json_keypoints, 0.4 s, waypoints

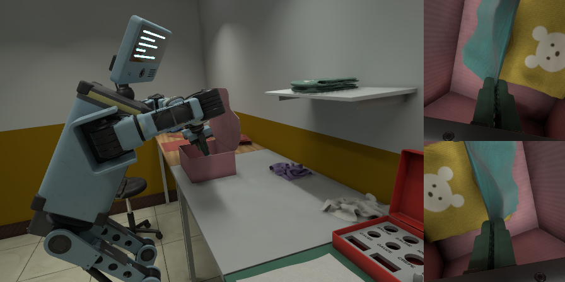R 456 86 110, 27 10 -96, 96 -5 26, 3. L 454 195 108, 28 -9 -96, -96 -2 -28, 4. Base. Camera 152 -1118 466, 26 94 -24, 95 -29 -10
{"right": {"points": [423.4, 74.3, 224.9, 444.6, 86.4, 106.8, 466.6, 85.3, 112.9]}, "left": {"points": [420.5, 206.0, 222.8, 442.7, 195.3, 104.8, 465.3, 195.7, 111.3]}, "base": [0.0, 0.0, 0.000]}

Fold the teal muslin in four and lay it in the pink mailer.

{"right": {"points": [421.1, 73.7, 204.4, 420.6, 86.8, 84.4, 445.5, 86.0, 86.9]}, "left": {"points": [418.5, 206.2, 203.7, 418.7, 195.7, 83.5, 444.0, 195.7, 86.2]}, "base": [0.0, -0.2, 0.000]}
